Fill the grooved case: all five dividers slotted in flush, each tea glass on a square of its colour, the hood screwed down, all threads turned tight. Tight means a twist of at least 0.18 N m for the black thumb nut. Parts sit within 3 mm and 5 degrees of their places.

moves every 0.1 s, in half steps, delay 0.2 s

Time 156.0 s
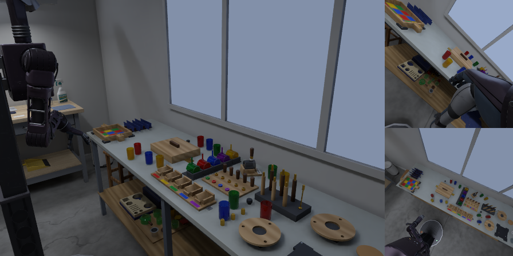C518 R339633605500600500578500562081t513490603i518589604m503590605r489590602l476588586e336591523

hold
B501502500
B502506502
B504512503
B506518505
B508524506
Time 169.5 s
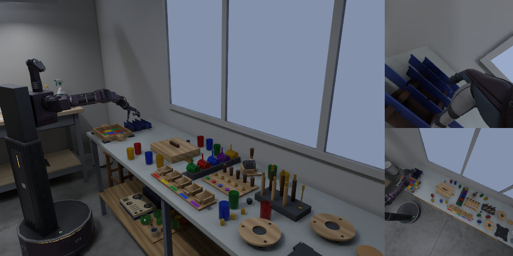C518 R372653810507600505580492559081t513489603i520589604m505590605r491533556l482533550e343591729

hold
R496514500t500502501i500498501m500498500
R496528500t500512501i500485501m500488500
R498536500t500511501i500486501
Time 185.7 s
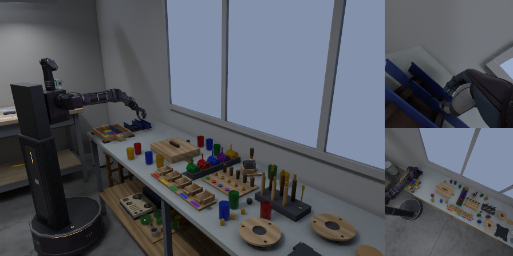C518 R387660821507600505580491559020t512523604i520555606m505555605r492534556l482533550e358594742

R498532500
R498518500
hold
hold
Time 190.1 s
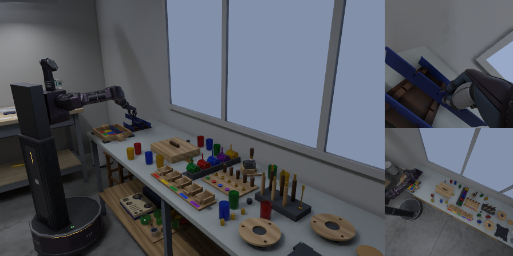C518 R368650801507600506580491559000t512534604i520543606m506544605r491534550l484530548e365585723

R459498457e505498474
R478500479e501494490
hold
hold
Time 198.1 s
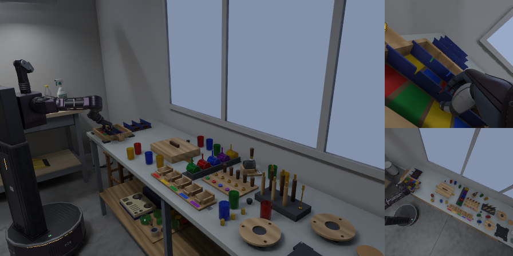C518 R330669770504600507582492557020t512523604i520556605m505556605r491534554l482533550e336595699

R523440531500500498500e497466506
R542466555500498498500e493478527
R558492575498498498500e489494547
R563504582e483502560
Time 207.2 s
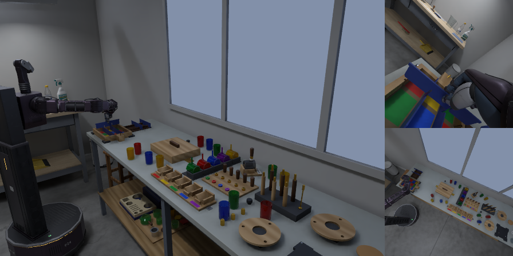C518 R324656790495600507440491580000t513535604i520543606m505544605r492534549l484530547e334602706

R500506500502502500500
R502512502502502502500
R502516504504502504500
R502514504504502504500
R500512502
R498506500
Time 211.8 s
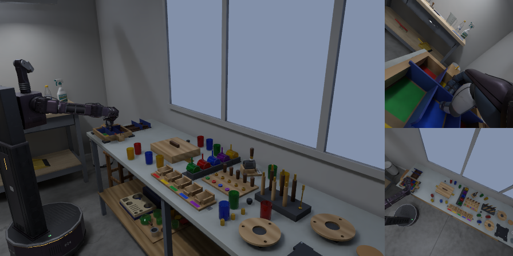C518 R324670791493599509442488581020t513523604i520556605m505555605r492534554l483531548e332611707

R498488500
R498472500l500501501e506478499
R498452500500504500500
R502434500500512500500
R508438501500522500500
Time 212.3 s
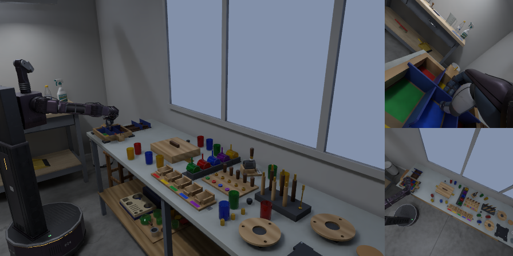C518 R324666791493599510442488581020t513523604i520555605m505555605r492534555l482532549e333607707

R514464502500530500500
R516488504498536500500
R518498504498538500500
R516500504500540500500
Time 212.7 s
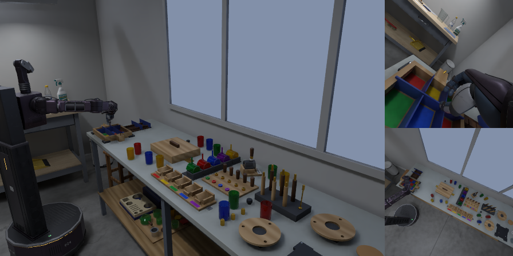C518 R327657791494599510457488589020t513523604i520555605m505555605r492534555l482533550e334601703

R516500504500540500500e502466496
R516500504500540500500
R516500504498538500500
R514500504498538500500
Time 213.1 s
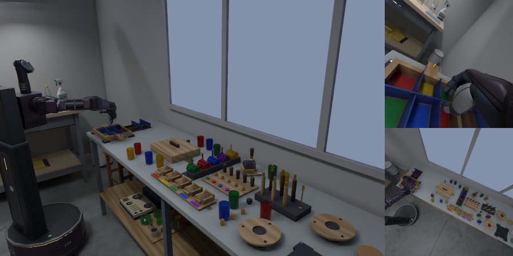C518 R331657792497599511483489598020t513523604i520555605m505555605r492534555l482533550e335594702

R514500504500540500500
R514500504500540500500
R514500504498540500500
R516500504498540500500e497500508
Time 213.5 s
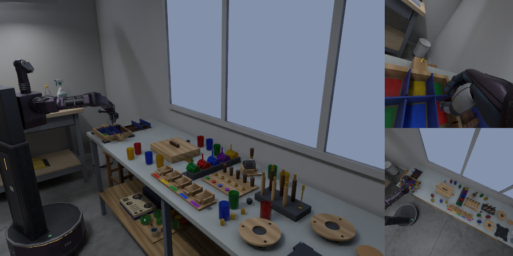C518 R335658793500599511510490599020t513523604i520555605m505555605r492534555l482533550e334590704

R516500504500540500500
R516500504500538500500
R516498504500540500500
R516500504500540500500
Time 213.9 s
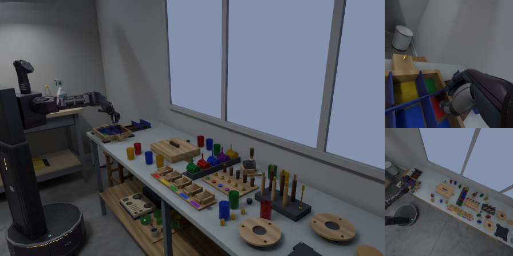C518 R338658794503600509534490594020t513523604i520555605m505555605r492534555l482533550e334591706

R516500504500538500500
R515500506498538500500
R516500504498538498500
R514500504498536498500
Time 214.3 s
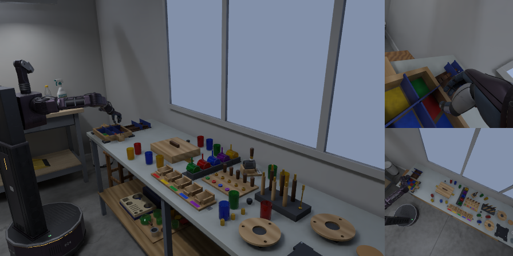C518 R342658795505600508561491579020t513523604i520555605m505555605r492534555l482533550e332593710

R514500504500530500500
R508500503500520500500e492494517
Re497496508
hold
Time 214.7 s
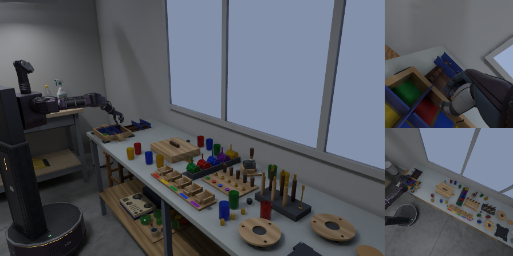C518 R346658796506600506578491562020t513523604i520555605m505555605r492534555l482533550e331594714

hold
hold
hold
B504499500
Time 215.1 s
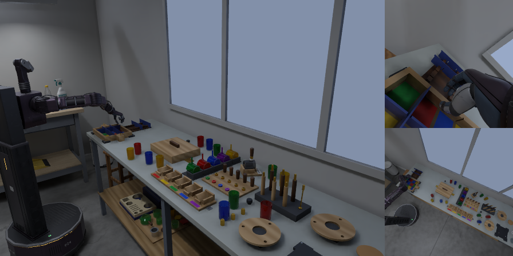C518 R346658796507600506579491561020t513523604i520555605m505555605r492534555l482533550e331593715

B514495500
B529489500
B542485500
B550482500
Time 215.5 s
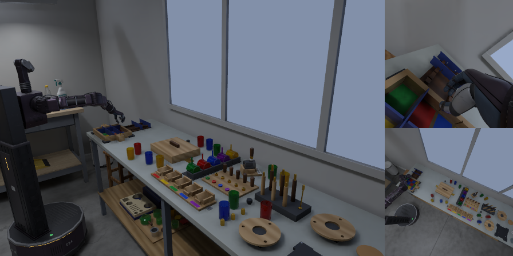C518 R350657799507600506579490561020t513523604i520555605m505555605r492534555l482533550e336593718

B552481500
B550482500
B541485500
B529489500
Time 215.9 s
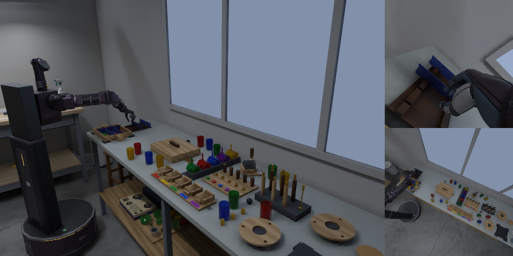C518 R370659814507600505579491561020t513523604i520555605m505555605r492534555l482533550e355593732

B514495500
hold
hold
hold
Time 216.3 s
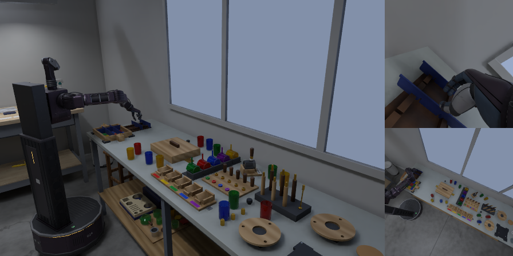C518 R377658819507600506579491561020t513523604i520555605m505555605r492534555l482533550e362593737

hold
hold
hold
hold
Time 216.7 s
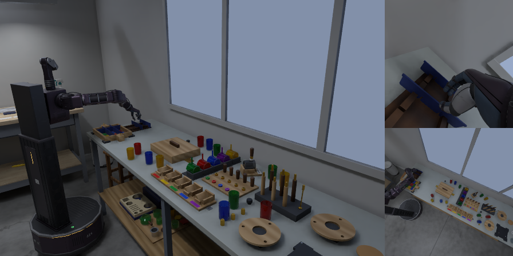C518 R376658818507600506579491561020t513523604i520555605m505555605r492534555l482533550e361593737

hold
hold
hold
hold
hold
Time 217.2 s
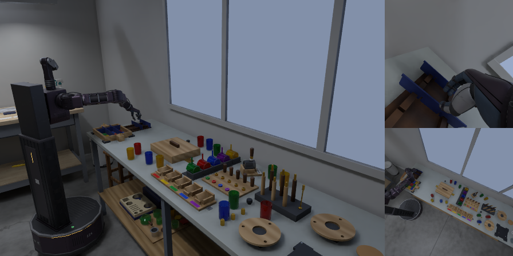C518 R376658818507600506579491561020t513523604i520555605m505555605r492534555l482533550e361593737

R494510499
R492522497
R492532497
R492536497
R494534499
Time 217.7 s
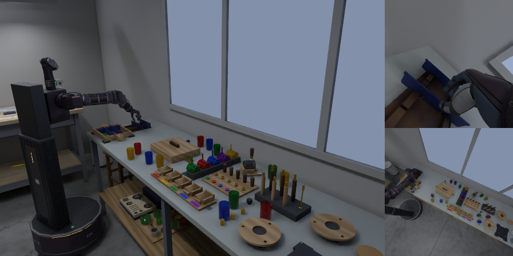C518 R376662818507600506579491561020t513523604i520555605m505555605r492534555l482533550e361596738

R496526500
R498514500
hold
hold
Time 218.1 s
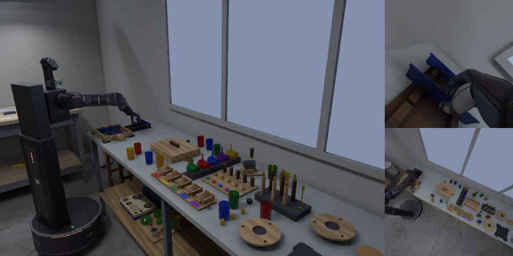C518 R375668818507600505579491561020t513523604i520555605m505555605r492534555l482533550e360599739

hold
Rt500504500i500495500m500495500
R498500500
Rt500504500i500494500m500495500
Rt500504500i500494500m500495500
Rt500504500i500494500m500495500
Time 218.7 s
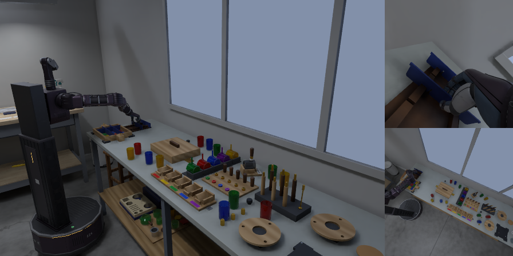C518 R375668818507600506579491561012t513526604i520551606m505551605r492534555l482533550e360600739

Rt500504500i500494500m500495500
Rt500504500i500495500m500495500
Rt500504500m500496500
Rt500501500i500498499m500499499
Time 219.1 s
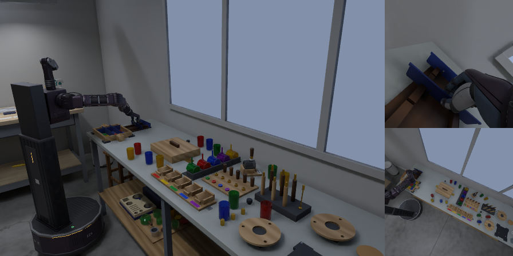C518 R375668818507600506579491561003t513530604i520546606m505546605r492534555l482533550e360600739

Rt501515494i498491496m499493495r500500499
Rt504529484i495484492m498486491r500500497l500500498
Rt506538474i494481489m498482488
Rt506538475m498484489l501500498
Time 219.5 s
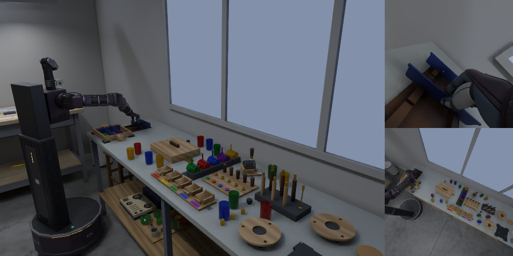C518 R375668818507600506579491561000t513531604i520542605m505543604r492534555l482533550e360600739

Ri493480489m497483489r500500498l501501498
Rm498482489r500500498
Rr500500498l500500498
Rt506536477i493478488r500500498l500500498
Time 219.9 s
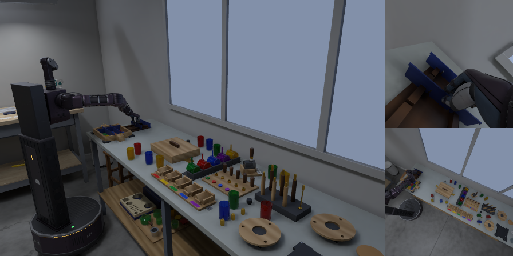C518 R375668818507600506579491561000t513534603i520543606m506543604r492534552l483533547e360600739

Rl502497502
hold
Ri493479488
hold
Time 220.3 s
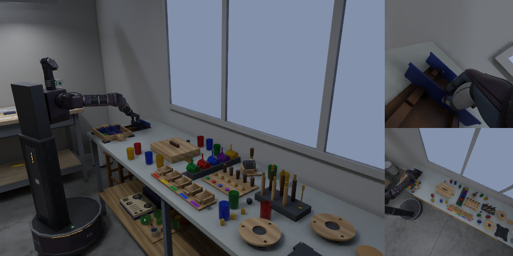C518 R375668818507600506579491561000t513533604i520542606m505543605r492534550l483532546e360600739

hold
Rt506536476
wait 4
R496480500
R496462498500498500500
R491440491500492500500
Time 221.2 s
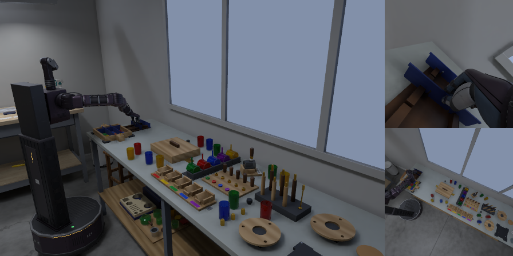C518 R375668818507600505579491561000t513533604i520542606m505543605r492534550l484530548e360599739

R482430484498484500500
R471444475498474500500
R464470466500466500500e515470453
R462488463500462500500
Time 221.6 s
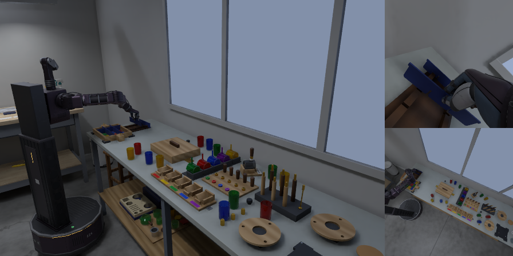C518 R373656816507600506574491567000t513533604i520542605m505543605r492534550l484530548e363592732

R462492463500460500500
R462494463500462500500
R464494466500462500500
R464494466500462502500
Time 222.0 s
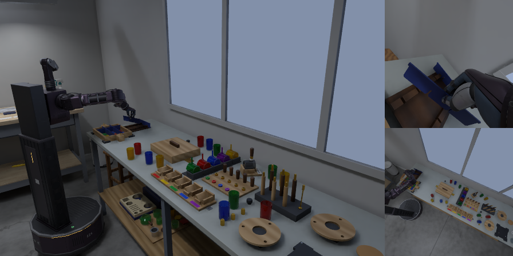C518 R366654809505600507554491584000t512533604i520542605m505543605r492534550l484530548e366590722

R464494466500462502500
R464494466500462500500
R463494468500460500500e502482468
R463494468500460500500e502484468
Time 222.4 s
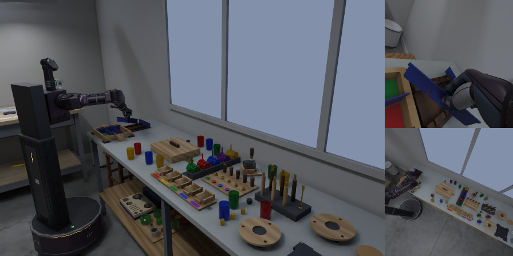C518 R359653802503600509529491595000t512533604i520542605m505543605r492534550l484530548e367589713

R465494468500462500500
R466496466498462500500
R464496466498462500500e499500470
R464494466498462500500e500510468
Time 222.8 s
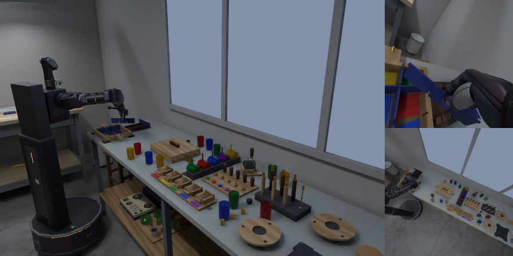C518 R352652795501600509502491600000t512533604i520542605m505543605r492534550l484530548e367586707

R463494468500462500500e499514470
R464494466500460500500
R462494465500460500500
R462494465500460500500
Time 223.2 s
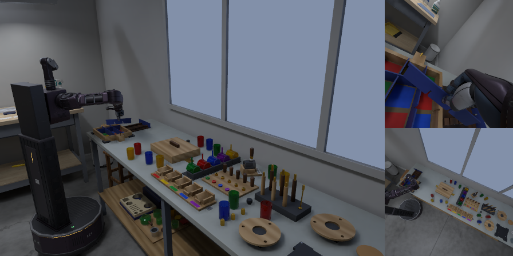C518 R344651788498600509475491597000t512533604i520542605m505543605r492534550l484530548e367588700

R462496465500462500500
R463504468500464500500
R467516470498468500500
R480526482498480500500
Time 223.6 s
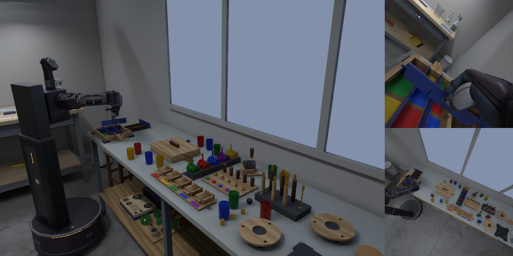C518 R338650782496600508453491588000t512533604i520542605m505543605r492534550l484530548e367588697

R491530493
R496522500
R498508500500500500500
hold
